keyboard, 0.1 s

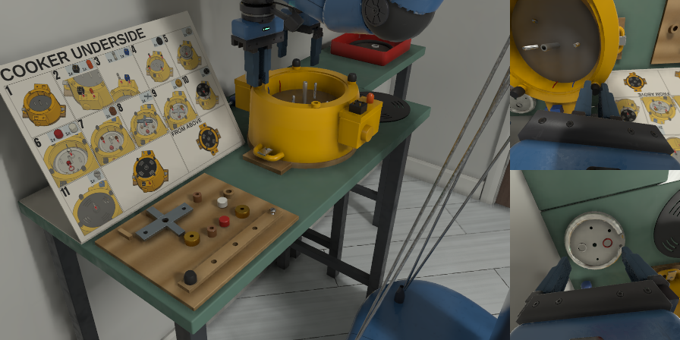R 114 445 1256, 0 100 0, 78 0 -62, 94. L 4 378 937, 0 100 1, -79 0 -62, 17. Base. Camera 520, 0 54 84, 100 0 0

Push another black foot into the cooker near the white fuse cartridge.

L> f1 s1 x16
